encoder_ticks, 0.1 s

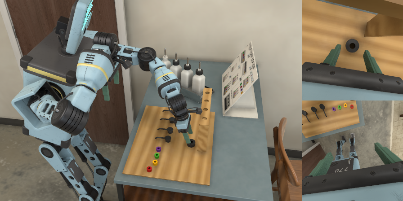R joints 132 41 -68 113 127 -115 85, 318 -181 433, 0 0 -100, 0 -100 0, 110. L joints 105 0 -110 56 -95 64 -119, 618 -7 65, 30 -1 -96, -1 -100 0, 60. Torso joints 482. Base. Camera 741 -1183 1172, -20 77 -60, 97 23 -4
3554,2511,1272,3332,3496,737,3013,110,3240,2044,801,2690,964,2774,690,60,482,0,0,2048

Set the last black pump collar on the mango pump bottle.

3554,2511,1271,3332,3495,737,3013,110,3241,2046,801,2696,963,2773,694,60,482,0,0,2048
